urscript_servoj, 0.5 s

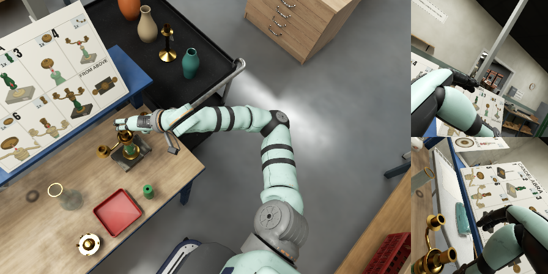R joints 43 69 -28 118 75 -64 33, 519 -233 1173, 41 0 -91, 75 58 34, 74, tips 13 -5 104, 20 80 106, 6 83 105. L joints 35 68 8 111 132 -48 65, 432 228 1434, -3 -100 -6, -96 4 -27, 81, tips 13 10 103, 18 -89 104, 3 -89 105. Torso joints 355. Base. Camera 188 -22 1952, 17 -39 -91, -80 -59 11
servoj([0.7591, 1.2110, -0.4804, 2.0576, 1.3051, -1.1236, 0.5823]) # right
rq_move(21) # right
set_thumb([0.013, -0.005, 0.104]) # right
set_index([0.020, 0.080, 0.106]) # right
set_middle([0.006, 0.083, 0.105]) # right
servoj([0.6055, 1.1870, 0.1461, 1.9406, 2.2963, -0.8343, 1.1370]) # left
rq_move(0) # left
set_thumb([0.013, 0.010, 0.103]) # left
set_index([0.018, -0.089, 0.104]) # left
set_middle([0.003, -0.089, 0.105]) # left
set_torso([0.355])
set_base([0.000, 0.000, 0.0000])

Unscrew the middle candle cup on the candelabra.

servoj([1.0146, 1.0547, -0.6593, 1.5998, 1.7595, -1.3248, 0.2842]) # right
rq_move(97) # right
set_thumb([0.013, 0.013, 0.105]) # right
set_index([0.020, 0.073, 0.105]) # right
set_middle([0.005, 0.070, 0.105]) # right
servoj([0.6036, 1.1874, 0.1488, 1.9420, 2.2977, -0.8348, 1.1371]) # left
